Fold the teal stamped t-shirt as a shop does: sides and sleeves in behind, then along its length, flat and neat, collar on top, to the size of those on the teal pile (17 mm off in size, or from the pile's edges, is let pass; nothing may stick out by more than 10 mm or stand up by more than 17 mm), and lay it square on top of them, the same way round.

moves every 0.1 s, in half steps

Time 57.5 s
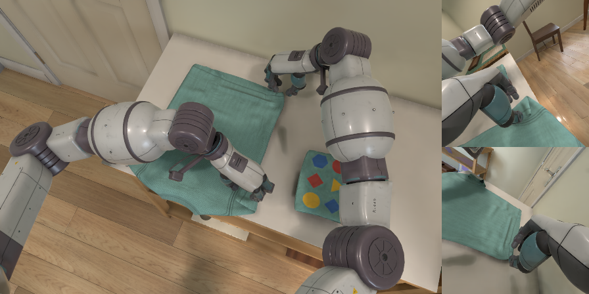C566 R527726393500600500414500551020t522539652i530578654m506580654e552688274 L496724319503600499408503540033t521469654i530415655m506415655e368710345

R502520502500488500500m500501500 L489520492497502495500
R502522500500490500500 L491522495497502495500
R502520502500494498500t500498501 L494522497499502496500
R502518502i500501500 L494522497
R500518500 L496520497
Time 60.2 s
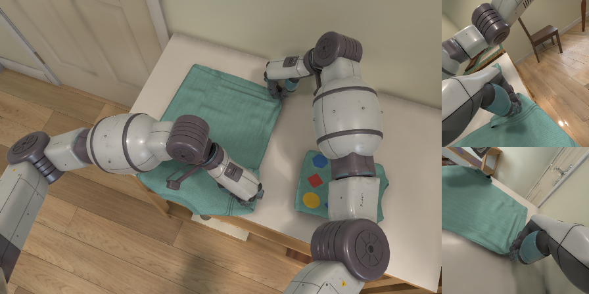C566 R525735395501600500410501544000t521548655i530566656m506564655e547691277 L495733317507600497409507541000t520450654i530438655m506437654e363717342

Rt502525491i499482493m500495496 Lt504467485i498521490m501509495
Rt504537484i498475489m501491494 Lt506463483i498523489m501510495
Rt505539482i498472487m501490494
Rm501492496
Rt505537483
Ri497474488
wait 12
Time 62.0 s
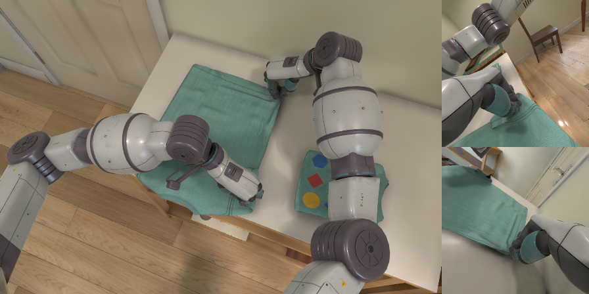C566 R525735395501600500410501544000t520552654i531564655m507562653e547691277 L495733317507600497409507541000t519446653i531438655m506439653e363717342

L500496500
L500490500
L500484500
L498482500
L498480500
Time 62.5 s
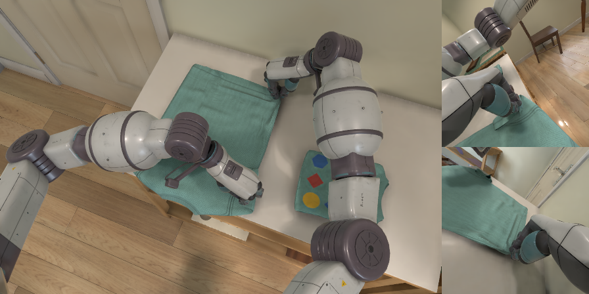C566 R525735395501600500410501544000t520552654i531564655m507562653e547691277 L495730317507600497409507541000t519446653i531438655m506439653e364716343

L500480500
L500484500
L500490500
L500494500
hold
